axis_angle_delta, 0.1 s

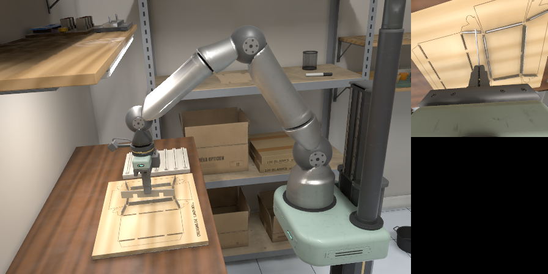R 544 -18 979, 0 0 -100, -11 -99 0, 2. Base. Camera 457 963 1515, -9 -93 -36, -99 12 -5

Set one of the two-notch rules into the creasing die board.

position: -0.3 2.4 -1.2; rotation: 0.00 0.00 1.00 6.0; gripper: 0.0
